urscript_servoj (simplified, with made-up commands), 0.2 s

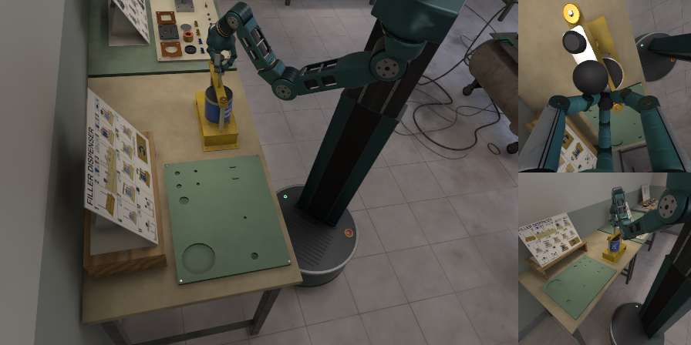R joints 81 46 94 -12 -102 -168, 139 -524 1088, -1 2 -100, 16 99 2, 17, tips 0 -16 150, 15 9 151, -14 8 151. Torso joints 721. Base. Camera 1084 73 1974, -56 -22 -80, -51 85 13
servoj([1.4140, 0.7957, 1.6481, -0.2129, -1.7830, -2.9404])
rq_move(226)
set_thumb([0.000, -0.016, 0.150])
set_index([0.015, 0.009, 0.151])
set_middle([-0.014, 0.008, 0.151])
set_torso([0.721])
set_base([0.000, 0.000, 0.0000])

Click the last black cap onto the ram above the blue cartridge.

servoj([1.4138, 0.7966, 1.6553, -0.2153, -1.7894, -2.9432])
rq_move(253)
set_thumb([0.000, 0.004, 0.139])
set_index([-0.013, -0.007, 0.131])
set_middle([0.013, -0.007, 0.132])
set_base([0.000, 0.000, 0.0001])
